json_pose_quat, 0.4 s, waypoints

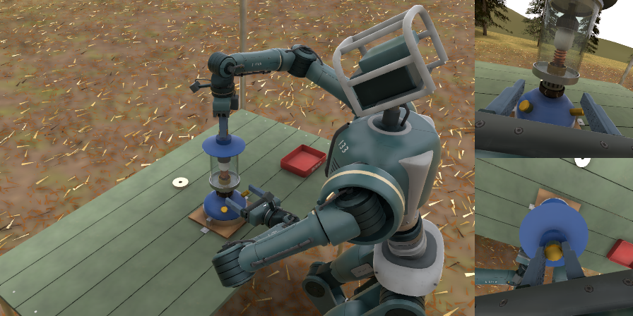R 491 -53 331, -1 0 -100, 30 -95 -1, 27. L 421 -18 129, 91 -42 0, -42 -91 -1, 90. Base. Camera 16 1014 1015, 31 -77 -56, -93 -37 0
{"right": {"position": [0.491, -0.053, 0.331], "rotation": [0.003, -0.988, -0.152, 0.005], "gripper": 0.027}, "left": {"position": [0.421, -0.018, 0.129], "rotation": [0.150, 0.689, -0.154, 0.692], "gripper": 0.090}, "base": [0.000, 0.000, 0.000]}

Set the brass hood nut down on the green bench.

{"right": {"position": [0.491, -0.054, 0.348], "rotation": [0.003, -0.989, -0.150, 0.004], "gripper": 0.000}, "left": {"position": [0.421, -0.017, 0.129]}}
